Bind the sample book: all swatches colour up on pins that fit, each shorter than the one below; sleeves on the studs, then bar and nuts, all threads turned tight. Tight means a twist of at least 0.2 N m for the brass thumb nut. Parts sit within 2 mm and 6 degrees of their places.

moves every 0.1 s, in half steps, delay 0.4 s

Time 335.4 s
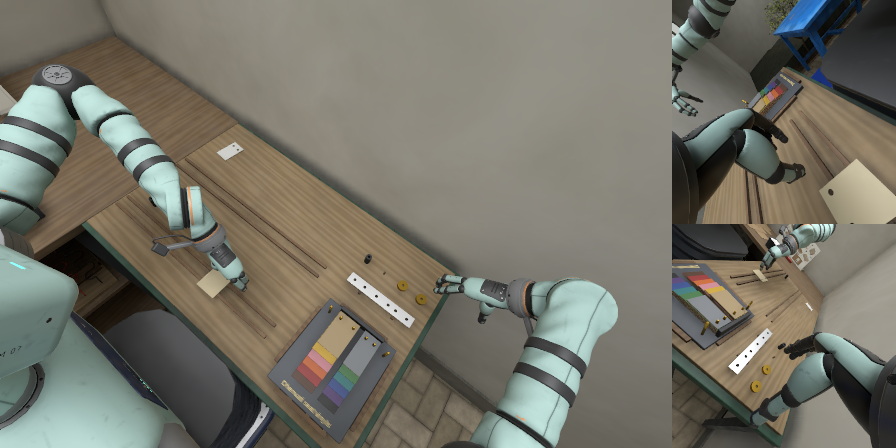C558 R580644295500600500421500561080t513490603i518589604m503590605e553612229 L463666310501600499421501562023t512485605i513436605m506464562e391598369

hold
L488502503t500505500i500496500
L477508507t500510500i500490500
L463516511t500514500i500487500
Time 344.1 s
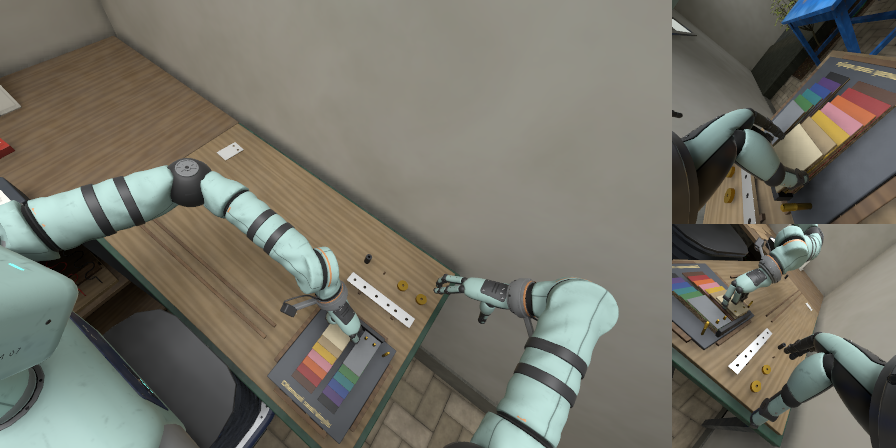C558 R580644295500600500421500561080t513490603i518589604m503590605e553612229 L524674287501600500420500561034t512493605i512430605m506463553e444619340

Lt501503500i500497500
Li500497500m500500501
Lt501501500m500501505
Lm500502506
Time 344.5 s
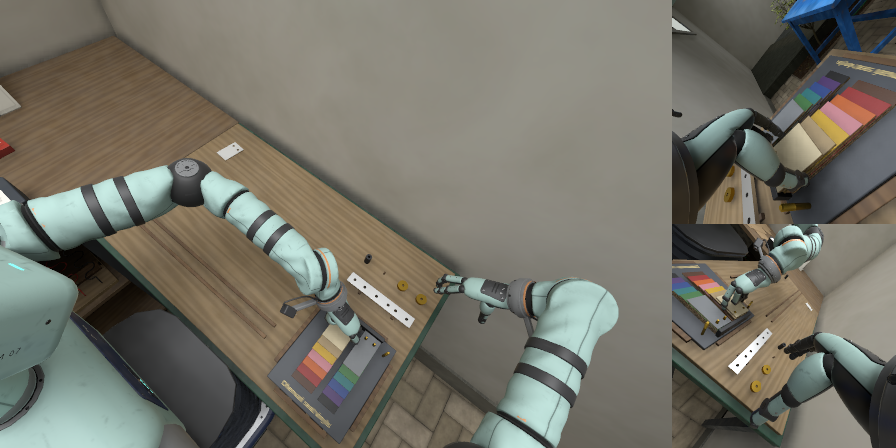C558 R580644295500600500421500561080t513490603i518589604m503590605e553612229 L524674287501600501420500560038t512495605i512428605m506463553e444619340

Li501500500m500501506
Li501500500m500500505
hold
Lm500499503
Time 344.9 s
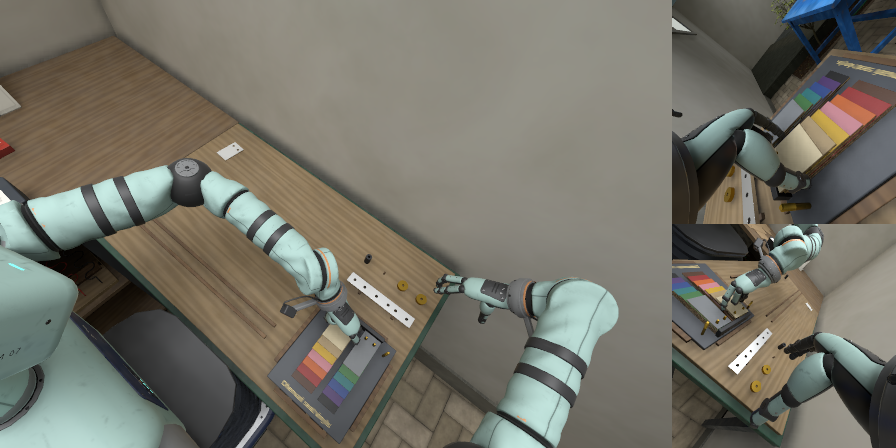C558 R580644295500600500421500561080t513490603i518589604m503590605e553612229 L524674287501600501420500560041t513498605i512425605m506463555e444619340

L497496499
L497488499
L497476499
L496468500
L496464500
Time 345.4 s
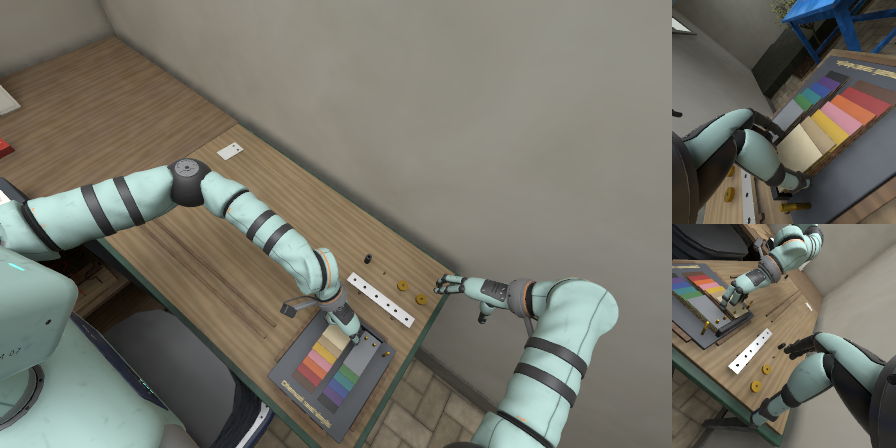C558 R580644295500600500421500561080t513490603i518589604m503590605e553612229 L524674287501600501420500560041t513498605i513425605m506464561e444619340

L497466499
L498472501
L496484501
L496492500
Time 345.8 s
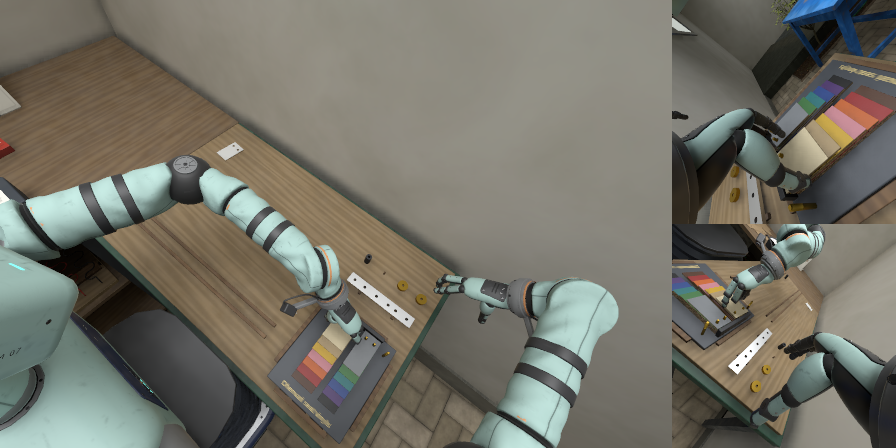C558 R580644295500600500421500561080t513490603i518589604m503590605e553612229 L524670287501600501420500560041t513498605i513425605m506463562e444617341

L497496499
hold
hold
Lt500501500i500498500
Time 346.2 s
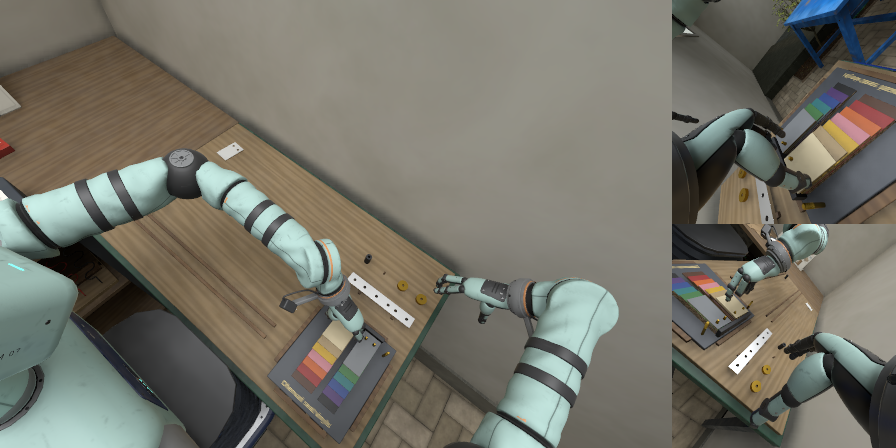C558 R580644295500600500421500561080t513490603i518589604m503590605e553612229 L524665287501600501420500560041t513498605i513425605m506463562e444614341

Lt500505500i500494500
Lt500509499i500489499
Lt500511499i500489499
Lt500509499i500492499
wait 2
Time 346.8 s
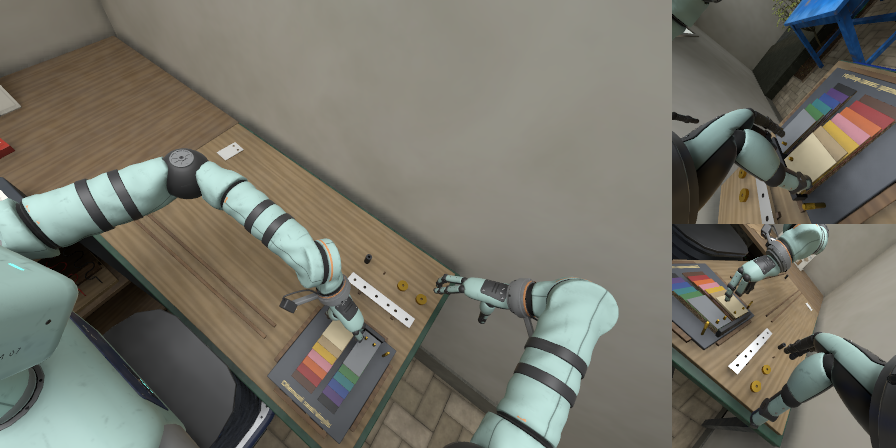C558 R580644295500600500421500561080t513490603i518589604m503590605e553612229 L524665287501600501420500560046t513500605i513421605m506463562e444614341

hold
hold
L491496506500496500500t500496501i500501500
L488498513500492500500t500491500i500506500
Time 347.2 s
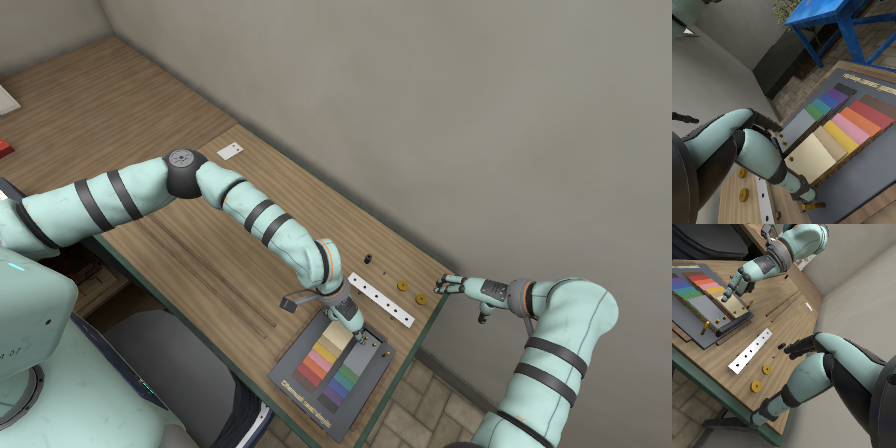C558 R580644295500600500421500561080t513490603i518589604m503590605e553612229 L524665287501600501420500560060t513510603i513412604m506463562e444614341

L486498514499490498500t500487496i500512493
L487498516499490498500t500486489i500511491
L485498521500486500500t500490491i500508492
L478498531501480502500t500496499i500502501m500500499
L466500548500468500500t500500497i500500497m499500500
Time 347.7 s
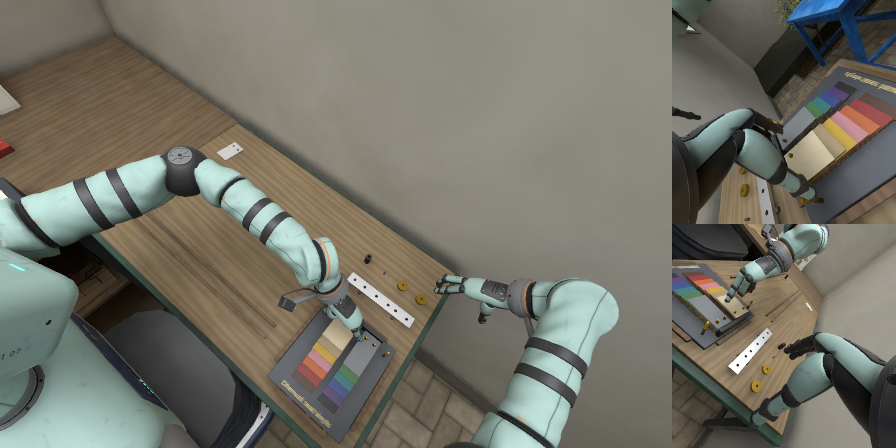C558 R580644295500600500421500561080t513490603i518589604m503590605e553612229 L523665288501600501418500558055t513507604i513415605m506463562e443613342

L454500568500456500500t500499498i500501499
L445502583500448500500t500494497i501506498m500500499
L440504591501444502500t500491498i501509499m500500497
L439504594501442502500t500502501i500499500m500500501
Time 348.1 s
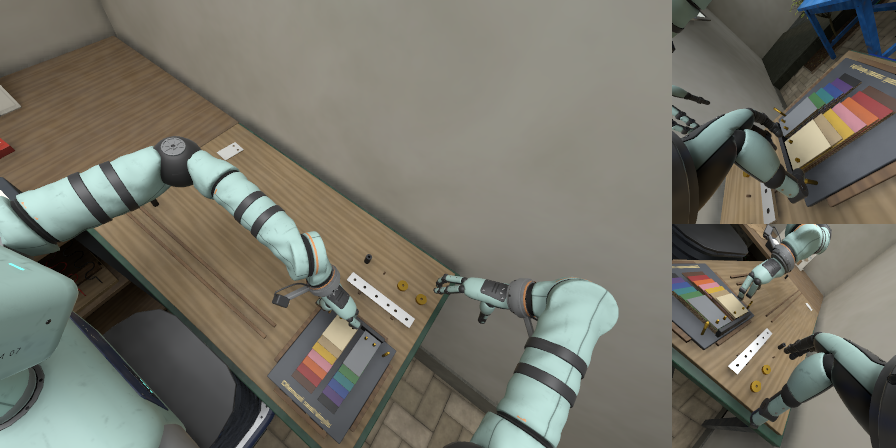C558 R580644295500600500421500561080t513490603i518589604m503590605e553612229 L520665293501600501412500548035t513493596i513428598m506463562e440611347

L440504591501440502500t500501500i500500499m500501500
L440504591501440502500t500498500i500502499m500500498
L440504593501440502500t500493499i500507498m500500497
L439504594501440502500
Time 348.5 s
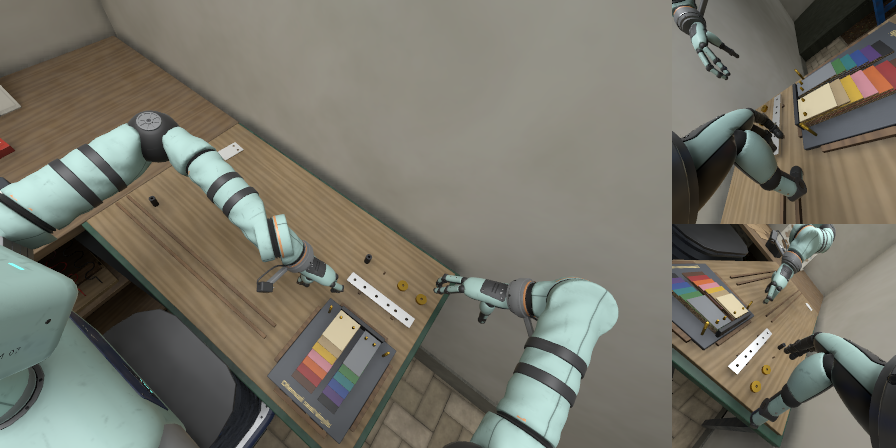C558 R580644295500600500421500561080t513490603i518589604m503590605e553612229 L509666311501600501401501512029t513489594i513432597m505463561e427607357

L439504594501440502500t499506500i499494500m500500503e453484517
L439504596501440502500t500502498i500497497m500500502
L440502593501440502500t500507497i500493497m500500503
L439502594501440502500t500504498i500496498
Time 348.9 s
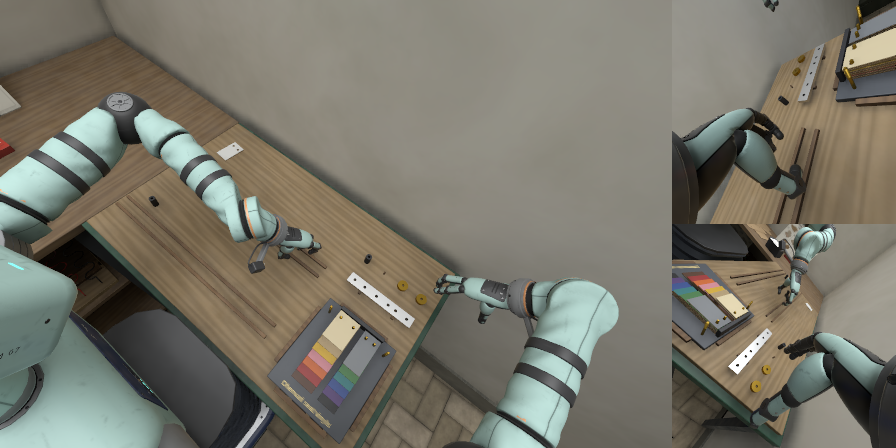C558 R580644295500600500421500561080t513490603i518589604m503590605e553612229 L496667331500600500405501467025t513487594i513435595m505463559e414605364

L439504594501440502500
L439504596501440502500
L439504596501438502500
L439504594501438502500
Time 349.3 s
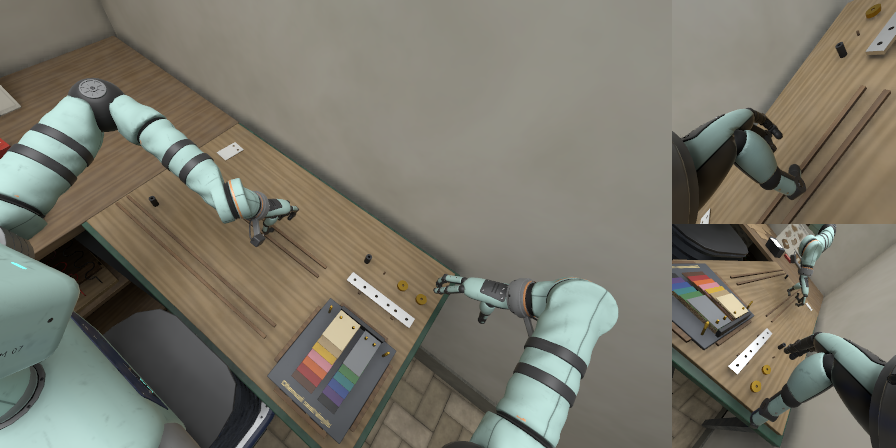C558 R580644295500600500421500561080t513490603i518589604m503590605e553612229 L483669351500600500429500429027t513488593i513433593m505463561e402602368

L440504593501440502500
L440504593501440502500e489494500
L439504594501440502500
L439502594501440502500
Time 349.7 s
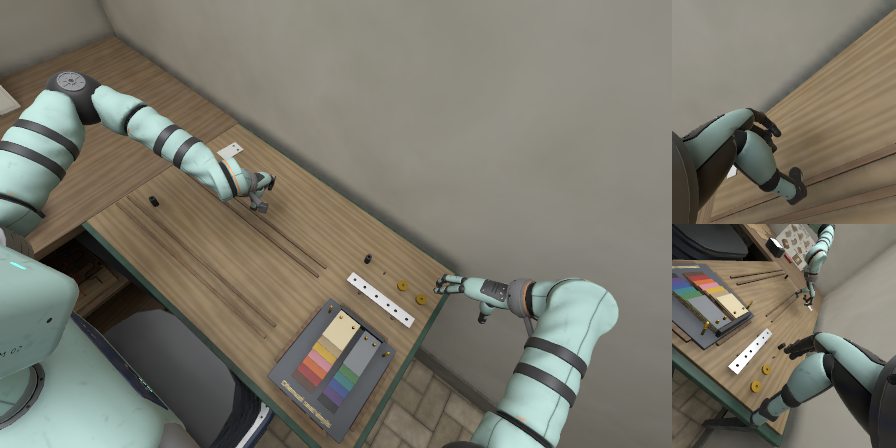C558 R580644295500600500421500561080t513490603i518589604m503590605e553612229 L470670372500600499468499405033t513492592i513429593m505463562e394601369

L439504594501440502500
L440502593501440502500
L442504590501442502500
L447504582501448502500
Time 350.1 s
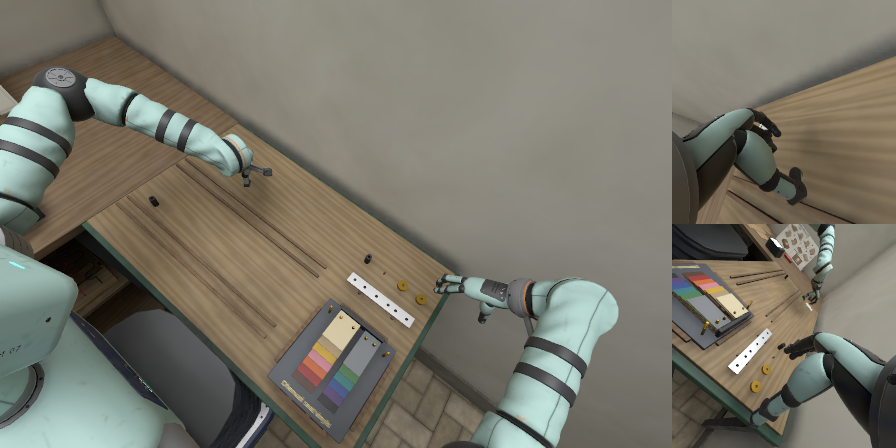C558 R580644295500600500421500561080t513490603i518589604m503590605e553612229 L458671393500600499513499401033t513492592i513429593m505463562e390600369

L454506568503456501500
L470514542502470499500
L486520519500486500500
L495514504
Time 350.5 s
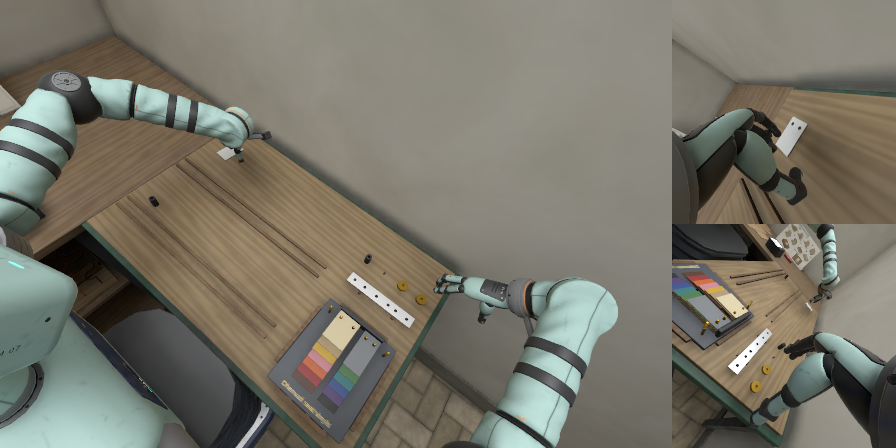C558 R580644295500600500421500561080t513490603i518589604m503590605e553612229 L445673413500600499555499417033t513492592i513429593m505463562e391602369

hold
hold
L497496499
hold
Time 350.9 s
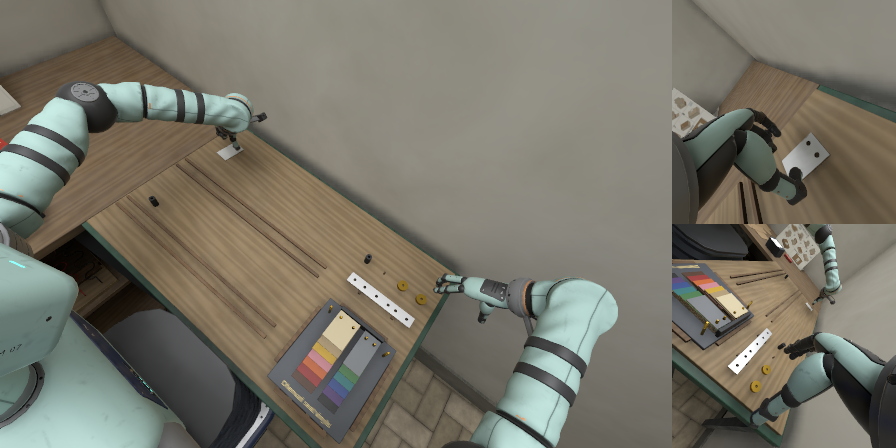C558 R580644295500600500421500561080t513490603i518589604m503590605e553612229 L438676424500600499573499432033t513492592i513429593m505463562e395607369

hold
hold
hold
hold
L499498496
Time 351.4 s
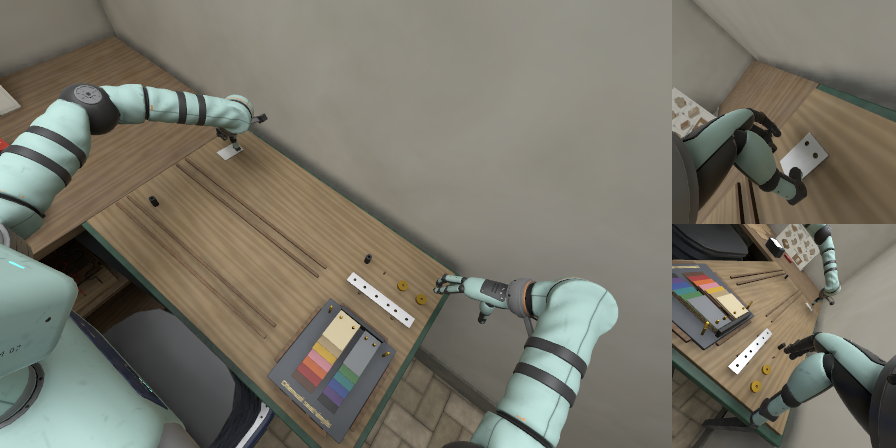C558 R580644295500600500421500561080t513490603i518589604m503590605e553612229 L438677424500600499573499432033t513492592i513429593m505463562e396607369

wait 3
L497508497
L497520497502500499500
L497524499
L499522498
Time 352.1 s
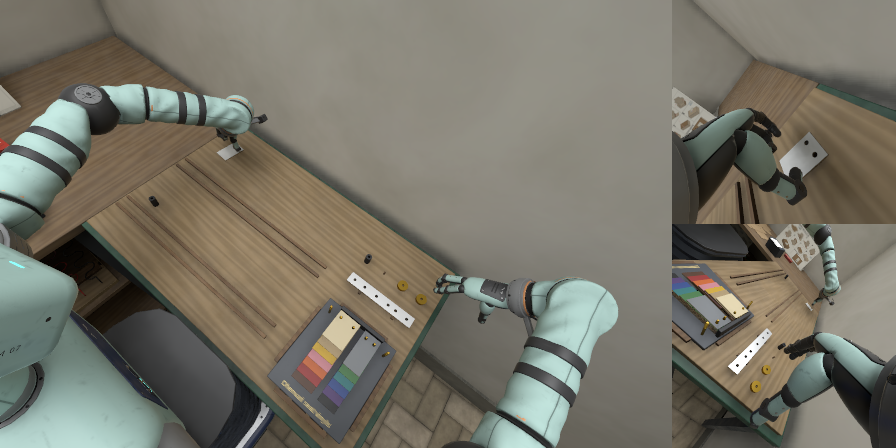C558 R580644295500600500421500561080t513490603i518589604m503590605e553612229 L438677424500600499573499432033t513492592i513429593m505463562e396607369

L499518496
L497514499
L497510499
L497506499t500498499i500503499
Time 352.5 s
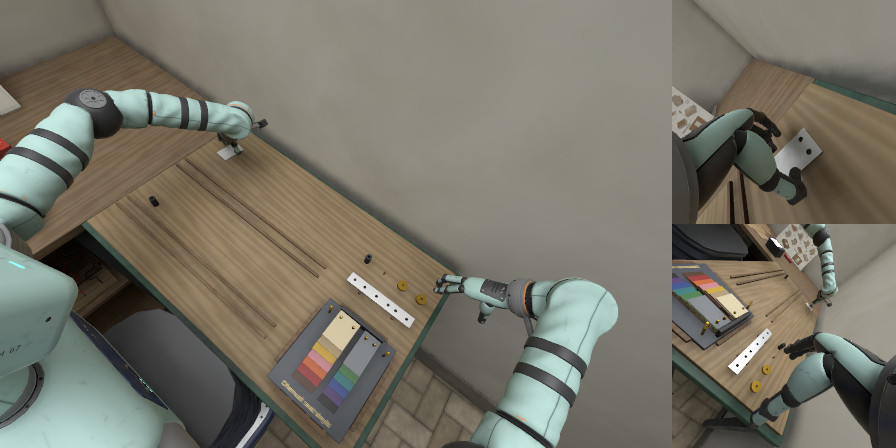C558 R580644295500600500421500561080t513490603i518589604m503590605e553612229 L438682424500600500573500432033t513492592i513429593m505463562e396610369

L497504499t500495499i500505499
hold
Li501504499
L499500496t501495500i501505500
